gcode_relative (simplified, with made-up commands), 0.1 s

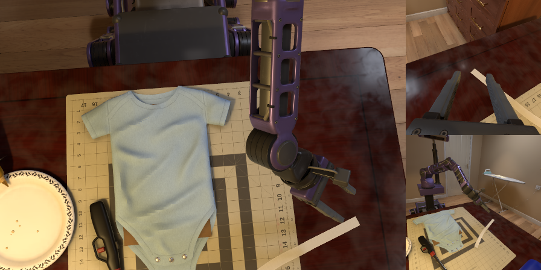R 729 320 854, 38 64 -67, 85 -52 -1, 49. Camera 765 39 1736, -21 2 -98, 8 100 0

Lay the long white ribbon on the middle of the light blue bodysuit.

G91 G1 X10.4 Y7.4 Z-16.3 A0.4 B-0.3 C0.7 S49.0
